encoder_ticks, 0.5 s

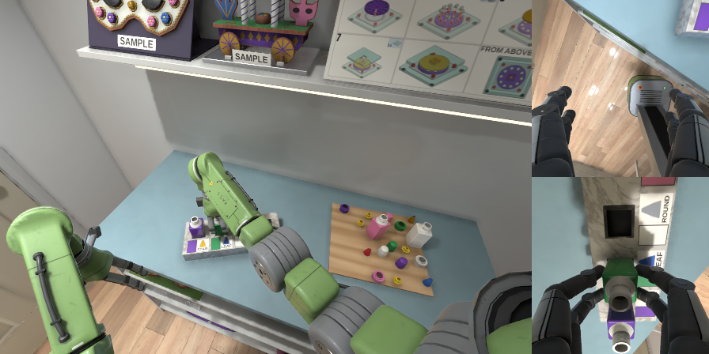R joints -27 33 35 31 137 123 -13, 586 65 95, 0 0 -100, -100 4 0, 38, tips 18 -27 146, 18 27 146, -18 27 146, -18 -27 146. L joints 23 -39 95 62 72 -161 138, 396 334 165, 0 0 -100, 0 -100 0, 126, tips 18 74 147, 18 -74 147, -18 -74 147, -18 74 147. Torso joints 790. Base. Head -10 45. Camera 114 -12 769, 70 -12 -71, -17 -99 0
1735,2424,2448,2399,3611,3446,1899,38,18,-27,146,18,27,146,-18,27,146,-18,-27,146,2314,1605,3125,2750,2862,215,3619,126,18,74,147,18,-74,147,-18,-74,147,-18,74,147,790,0,0,2048,1935,2559

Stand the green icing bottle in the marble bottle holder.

1735,2425,2438,2401,3618,3434,1906,43,18,-29,146,18,31,146,-18,28,146,-18,-30,146,2314,1607,3124,2749,2862,215,3619,126,18,74,147,18,-74,147,-18,-74,147,-18,74,147,789,0,0,2048,1935,2559
